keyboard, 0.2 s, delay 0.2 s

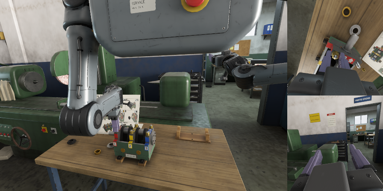R 413 37 855, 12 -19 97, 99 -10 -14, 80. L -174 397 751, 0 100 -1, 2 1 100, 25. Base. Camera 1370, -1 28 96, 100 5 0

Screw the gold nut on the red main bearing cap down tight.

L> x25
